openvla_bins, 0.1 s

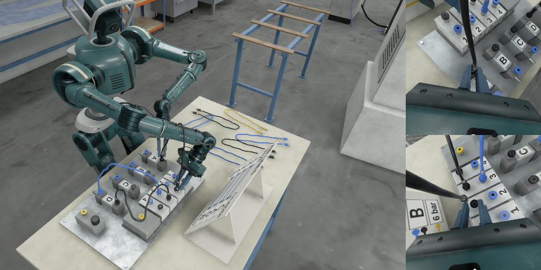R -95 199 1197, -52 84 12, -69 -50 53, 21. L -180 84 1318, -2 100 5, -100 -2 -8, 11. Base. Camera 1038, 6 -75 -66

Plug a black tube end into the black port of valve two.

128 128 128 128 128 128 56 128 128 128 128 128 128 0 128 128 128
